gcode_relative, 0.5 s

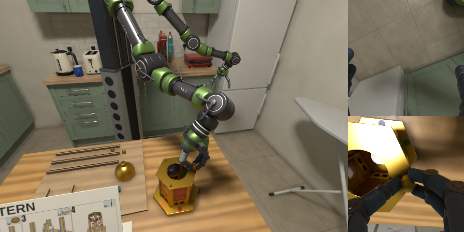R 546 -566 1020, 1 0 -100, 77 64 1, 7, tips 0 -13 144, 12 11 145, -12 12 146. L 568 399 953, 0 0 -100, -100 0 0, 126, tips 0 75 145, 12 -74 147, -12 -74 147. Base. Camera 601 -964 1484, -26 80 -54, 95 31 1

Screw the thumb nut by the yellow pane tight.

T1 G91 G1 X0.8 Y0.1 Z-0.3 A0.2 B0.0 C10.0 S15.0
T1 M100 (thumb) 0.0 -14.1 4.6
T1 M100 (index) 0.0 11.8 3.6
T1 M100 (middle) 0.0 11.7 3.1
T2 G91 G1 X0.2 Y-0.3 Z0.0
